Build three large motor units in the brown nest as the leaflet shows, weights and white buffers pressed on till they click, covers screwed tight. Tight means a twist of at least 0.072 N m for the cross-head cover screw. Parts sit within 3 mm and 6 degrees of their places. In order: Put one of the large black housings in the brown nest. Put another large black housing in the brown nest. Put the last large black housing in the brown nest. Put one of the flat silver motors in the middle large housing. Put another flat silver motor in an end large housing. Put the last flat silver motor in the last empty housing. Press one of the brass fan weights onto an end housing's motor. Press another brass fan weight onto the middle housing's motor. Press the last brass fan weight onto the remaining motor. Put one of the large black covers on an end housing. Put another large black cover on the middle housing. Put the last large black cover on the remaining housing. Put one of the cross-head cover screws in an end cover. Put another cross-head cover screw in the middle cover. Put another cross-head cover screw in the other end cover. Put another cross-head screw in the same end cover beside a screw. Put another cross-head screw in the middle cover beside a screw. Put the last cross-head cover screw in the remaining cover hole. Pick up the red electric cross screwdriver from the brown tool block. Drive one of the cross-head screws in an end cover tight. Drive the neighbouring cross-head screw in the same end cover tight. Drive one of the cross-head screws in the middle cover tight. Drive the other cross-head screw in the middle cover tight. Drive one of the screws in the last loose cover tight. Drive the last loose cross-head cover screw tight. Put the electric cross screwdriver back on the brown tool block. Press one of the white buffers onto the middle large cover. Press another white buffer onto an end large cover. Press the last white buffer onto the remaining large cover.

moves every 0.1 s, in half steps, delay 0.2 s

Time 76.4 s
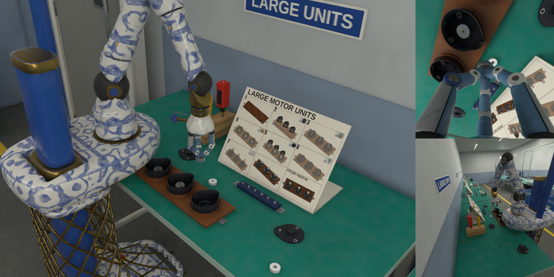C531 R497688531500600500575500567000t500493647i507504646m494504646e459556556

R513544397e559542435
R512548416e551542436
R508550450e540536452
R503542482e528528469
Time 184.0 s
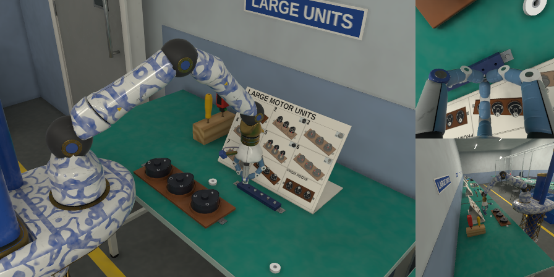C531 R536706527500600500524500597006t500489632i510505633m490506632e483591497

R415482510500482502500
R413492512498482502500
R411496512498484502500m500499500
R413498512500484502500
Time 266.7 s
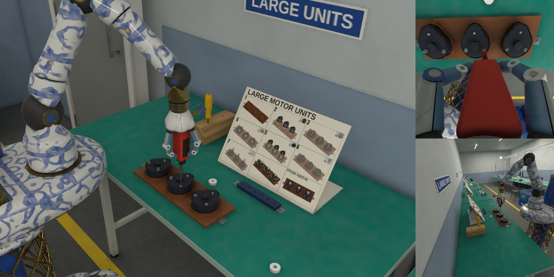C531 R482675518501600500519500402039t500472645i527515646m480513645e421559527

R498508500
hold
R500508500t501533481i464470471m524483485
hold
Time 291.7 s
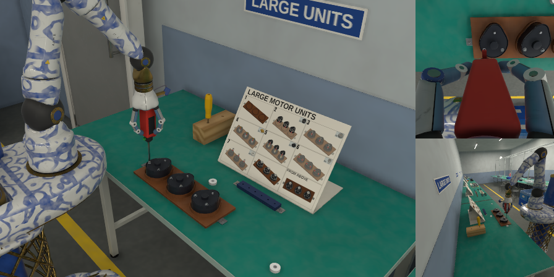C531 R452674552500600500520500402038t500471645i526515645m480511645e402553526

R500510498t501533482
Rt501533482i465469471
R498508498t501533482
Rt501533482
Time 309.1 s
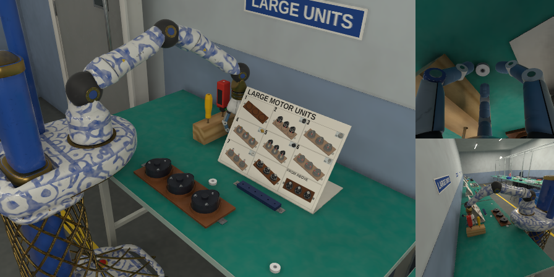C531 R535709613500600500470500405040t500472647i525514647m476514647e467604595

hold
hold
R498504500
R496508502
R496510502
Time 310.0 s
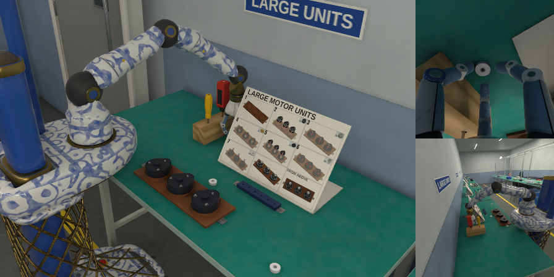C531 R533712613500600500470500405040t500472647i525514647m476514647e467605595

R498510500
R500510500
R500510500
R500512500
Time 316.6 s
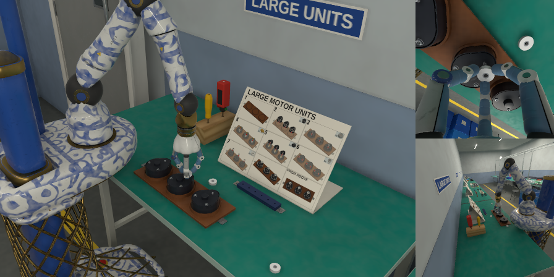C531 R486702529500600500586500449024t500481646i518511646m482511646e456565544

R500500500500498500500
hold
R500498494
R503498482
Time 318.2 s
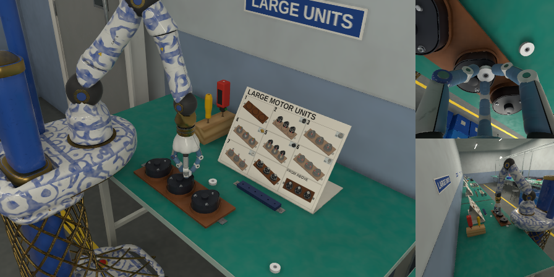C531 R486703532500600500586500449024t500481646i518511646m482511646e456565545

Ri498498500m504497498
R500506500
R500510500
R500510500
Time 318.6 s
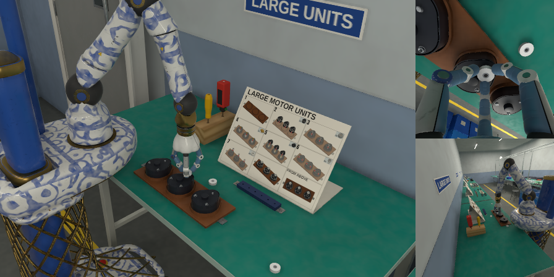C531 R486703532500600500586500449024t500481646i519511646m482510646e456565545

R500510498
R500512498
R500512500
R500500500
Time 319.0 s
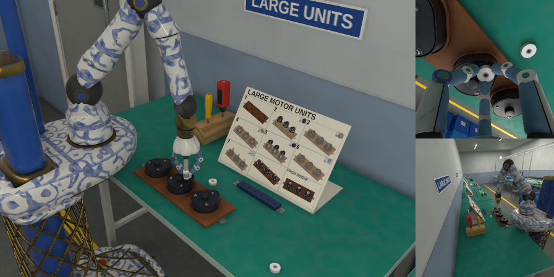C531 R486705532500600500586500449024t500481646i519510647m482510646e458566544

R500498500
hold
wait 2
Ri496499498m503498499
Ri497499499
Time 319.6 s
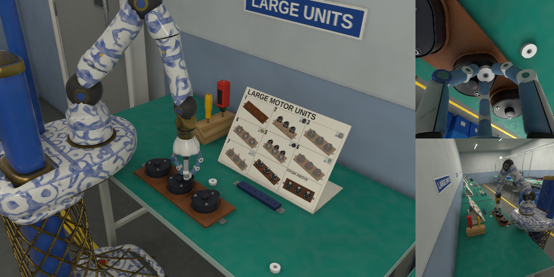C531 R486705532500600500586500449024t500481646i518510646m482510646e458567544

Rt500501500i499500500m501499500
Rt500499500i501500500m500500499
Rm499501500
Rt500498500i502501500m498501500
Rt500497500i502502500m498501500
Rt500496500i504502500m496502500
Rm498501500
Rt500497500i502501500m498501500
hold
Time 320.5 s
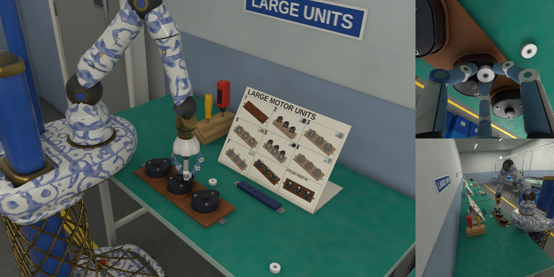C531 R486705532500600500586500449031t500477646i521512647m480512646e459567544

Rt500498500
R500490500
R500478500t500501500i498500500
R498480500t500507500i493497500m505497500
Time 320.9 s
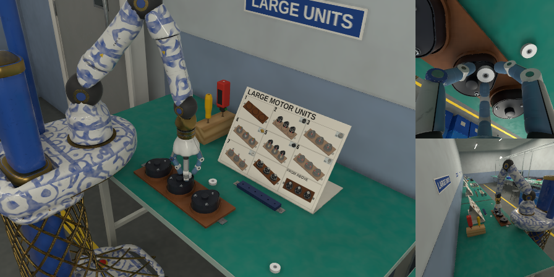C531 R486705532500600500586500449036t500474646i523513647m478513646e459567544

Rt500511500i489494500m509495500
Rt500511500i490494500m509495500
Rt500502500i497498499m502499500
Rt500503499i496498498m504498499
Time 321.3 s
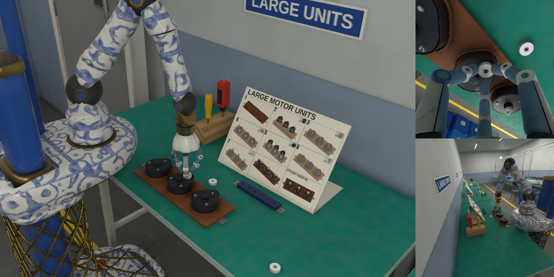C531 R486702532500600500586500449021t500482647i516509647m483510646e456565545

Rt500503500i498499500m503499500
Rt500502499i498499499m502499499
Rt500502499i497498499m502499499
Rt500501501i499500501m502499501
Rt500502500i498499500m502499500
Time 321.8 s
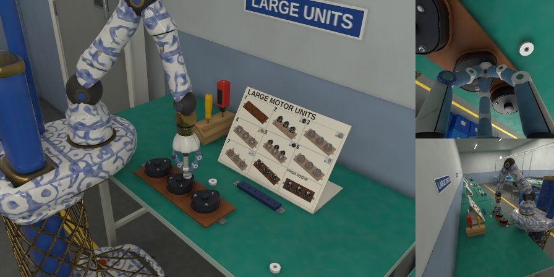C531 R486702532500600500586500449010t500487646i511506645m488507645e456565545

Ri498499499m502499499
Rt500499500i501500500m500499500
R500504500t500499501m499500501
R500508500
R502510500
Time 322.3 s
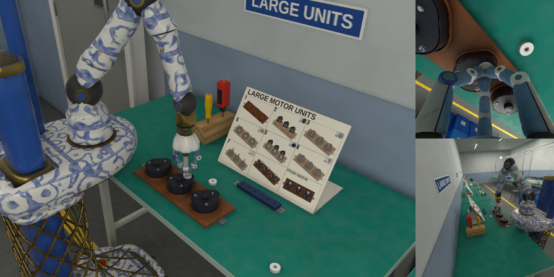C531 R486702532500600500586500449007t500488646i510506645m490506646e456565545

R502510502
R500512502i500501501m500501501
R500514502
Ri501502502
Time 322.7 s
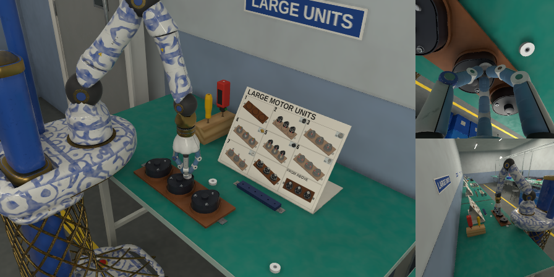C531 R486703532500600500586500449008t500488647i510505645m489505646e457566545

R500514500
Rm500502502
Ri501503502
R500512502
R500498502i501503503
R500478500t500497500i503505503m498504503
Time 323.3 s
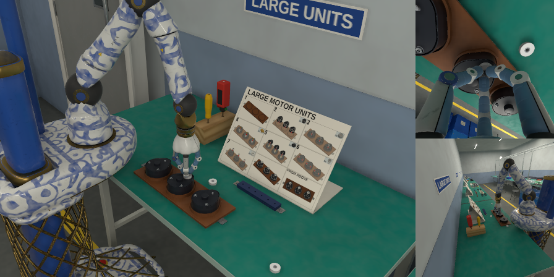C531 R486703531501600500586499449008t500488647i510505646m489505646e457566545

R512450493t500492500i509507502m493506502
R527430481t500487500i511506499m489506499
R554446465t500487500i511505498m488506498
R577480450
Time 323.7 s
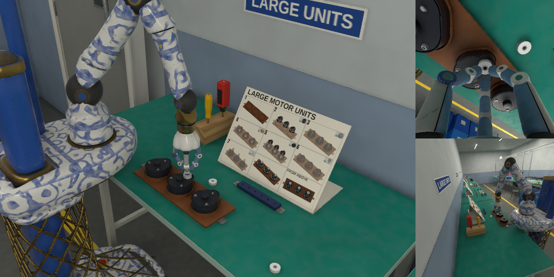C531 R486700531500600500586500449013t500486647i512509648m488508648e453563546

R589508442m495502500
R589522442
R587530442
R587532442
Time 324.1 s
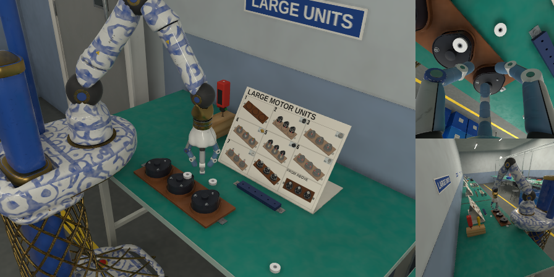C531 R499692523500600500586500449039t500472647i523514647m476514646e457565544

R585532446
R581532448
R562530459
R541524472
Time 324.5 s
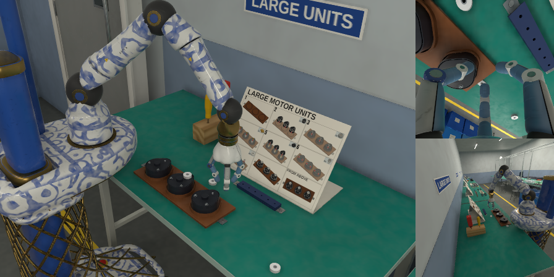C531 R520699509499600500586501449041t500472647i524515647m475514647e470578537

R523514485
hold
hold
hold
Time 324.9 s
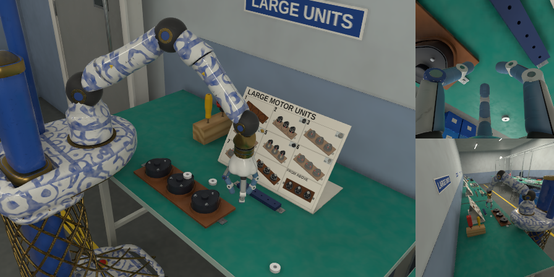C531 R529704502499600500586501449041t500472647i524515647m475514647e477588533

B499499500
B497496500
B493490500
B488484500
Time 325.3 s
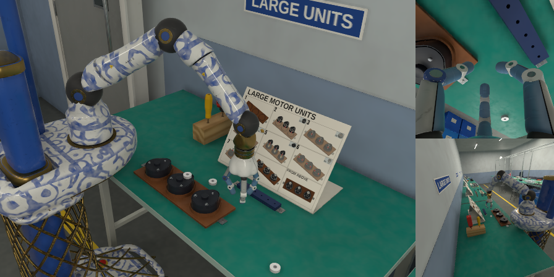C531 R530704502500600500586500449041t500472647i524515647m475514647e477587533

B484479500
B481474501
B478471501
B476468500
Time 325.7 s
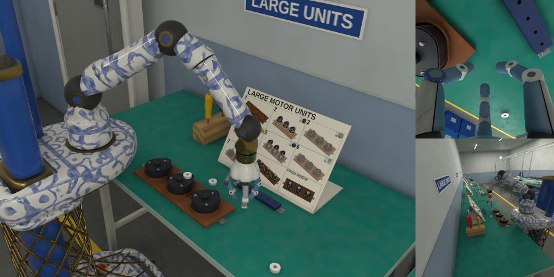C531 R530704494500600500586500449041t500472647i524515647m475514647e478587525

B475465500
B474464501
B474465501
B475467500
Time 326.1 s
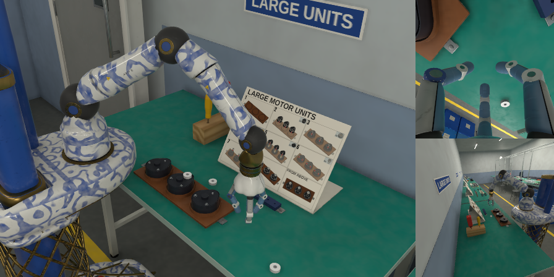C531 R532704477500600500586500449041t500472647i524515647m475514647e480587508

B476469500
B479472500
B483476500
R500500502 B486481500
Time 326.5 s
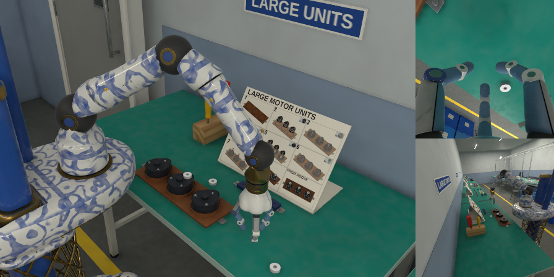C531 R534704462500600500586500449041t500472647i524515647m475514647e481587491

B490487501
B495493500
hold
hold
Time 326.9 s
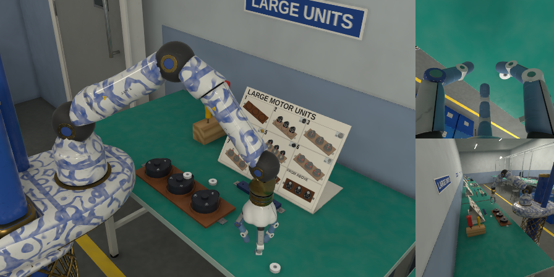C531 R536704449500600500586500450041t500472647i524515647m475514647e483587480

hold
hold
R512504493
R527510483
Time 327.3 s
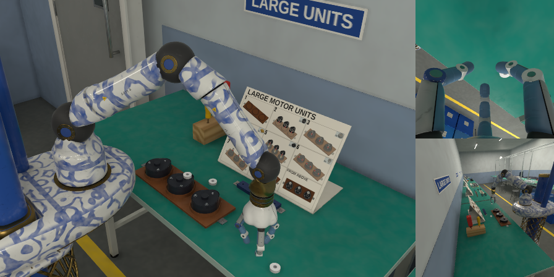C531 R536704449500600500586500449041t500472647i524515647m475514647e483587480

R543518472
R552522466
R543522472
R529518481
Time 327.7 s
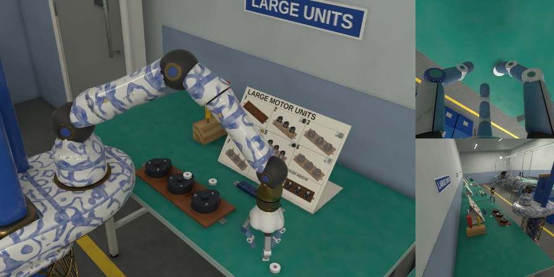C531 R541706445500600500586500449041t500472647i524515647m475514647e486593477

R514510491
hold
R500500500
hold
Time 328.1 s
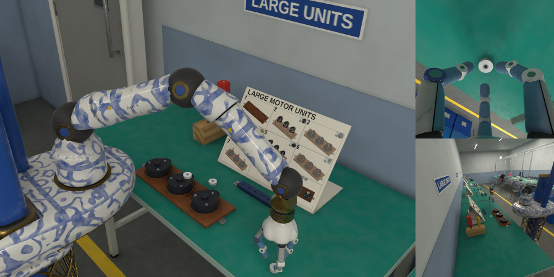C531 R548710441500600500586500449041t500472647i524515647m475514647e489601474

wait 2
R500502500
R500506500
R500510500
R500512500
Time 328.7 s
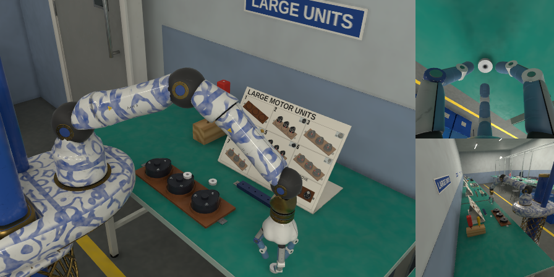C531 R548710441500600500586500449041t500472647i524515647m475514647e489601474

R502512500
R502510500
R500510500
R500512500
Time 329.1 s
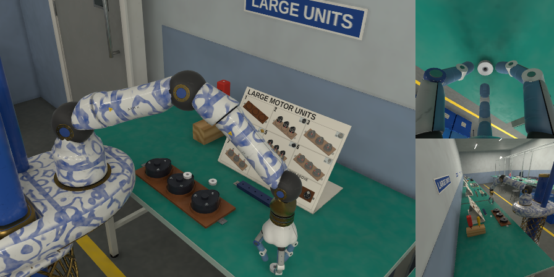C531 R548713441500600500586500449041t500472647i524515647m475514647e490603474

R500512500
R500510500
R498510500
R500512500
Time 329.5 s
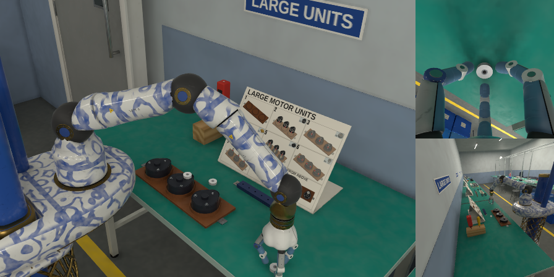C531 R548715441500600500586500449041t500472647i524515647m475514647e491605473

R500512500
R500500500
hold
R500500500
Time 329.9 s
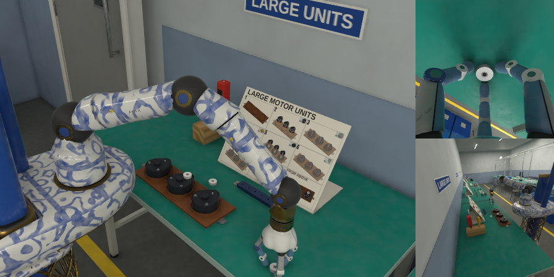C531 R548717441500600500586500449040t500471647i524514646m475514646e491606473

hold
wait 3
Rt500503500i498499500m503499500
Rt500505500i496498500m504498500
Rt500505500m505498500
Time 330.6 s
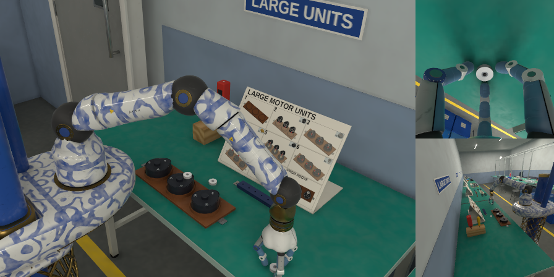C531 R548717441500600500586500449041t500472647i524514646m475514647e491606473

Rt500505500i496498500m504497500
Rt500505500i496497500m504497500
Rt500505500i496497500m504497500
Rt500505500i496497500m505497500
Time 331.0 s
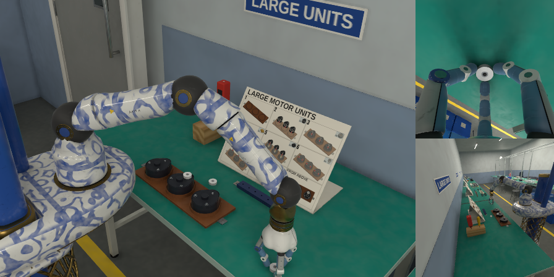C531 R548717441500600500586500449030t500478647i520512646m480512647e491606473

Rt500501500i500499500m502499500
Rt500503498i496498498m504498498
hold
hold
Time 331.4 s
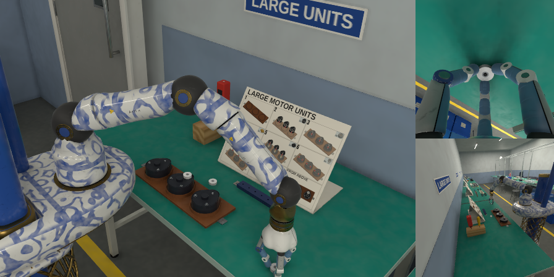C531 R548716441500600500586500449025t500481647i519511647m482510647e491606473

hold
R496484506
R489470515
R472466541
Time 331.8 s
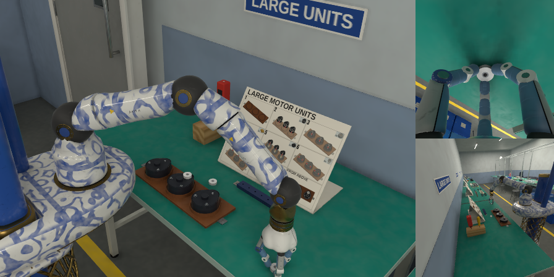C531 R548716441500600500586500449024t500481646i518511646m482510647e491606473

R455470568
R444472587
R437474595
R435476597
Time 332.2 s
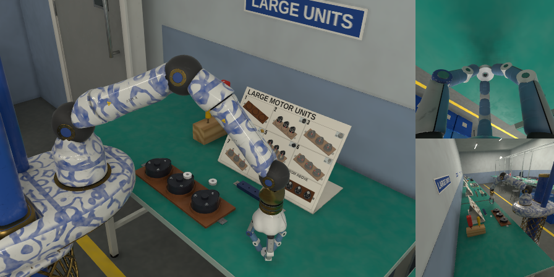C531 R541710452501600500586499450024t500481646i518511646m482510647e487595479

R435476597
R435476597
R437478597
R437478597
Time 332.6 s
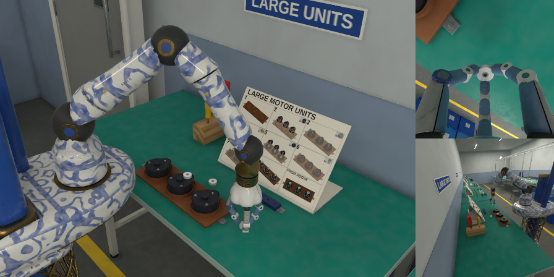C531 R529705470501600500586499450024t500481646i518511646m482510647e479581491

R435478597
R440482591
R446488581
R461504556
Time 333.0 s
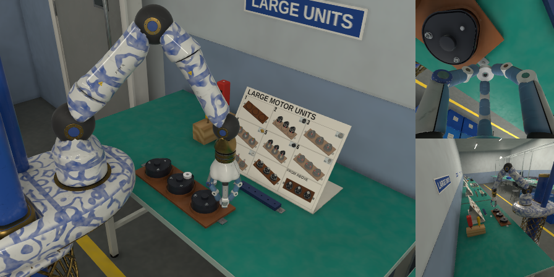C531 R514700494501600500586499450024t500481646i518511646m482510647e469572503

R478516531500498502500
R491514514
hold
hold
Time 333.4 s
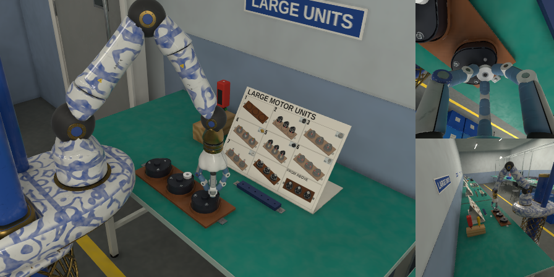C531 R507701504500600499587499450024t500481646i518511646m482510647e464569510

hold
hold
hold
R501504514
R503508526
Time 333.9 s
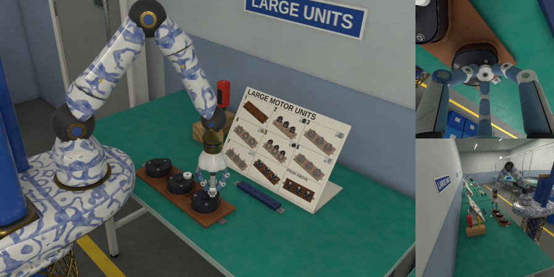C531 R507701505500600500587500450024t500481646i518511646m482510647e464569510

R501506520
R502502506i496497498
hold
R500500500
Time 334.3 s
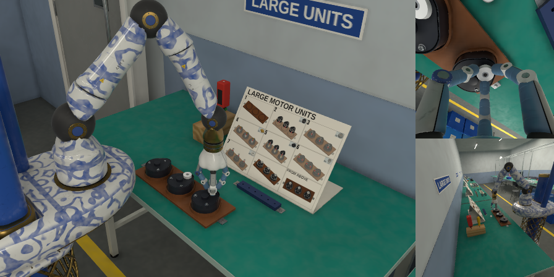C531 R507703508500600500587500450024t500481646i518511646m482510647e464570512

hold
R500504500
R500508500
R500510500
R500512500
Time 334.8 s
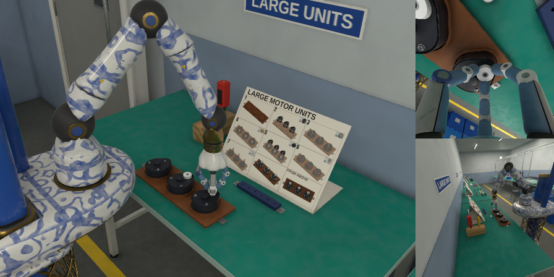C531 R507703508500600500587500450024t500481646i518510646m482510647e465571512

R500512500
R500510500
R500498500
R500498500
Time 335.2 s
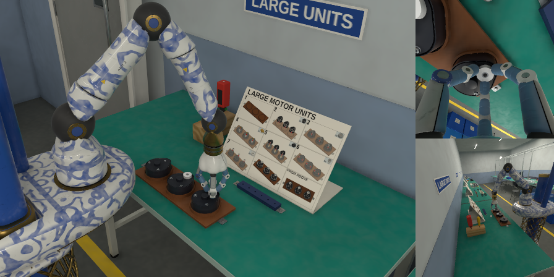C531 R507705508500600500587500450024t500481646i518510646m482510646e466572512

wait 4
Rt500502500i497498499m502498499
Rt500501500i499499500m501499500
Rt500499500i501500500m499500500
Ri501501500m499501500
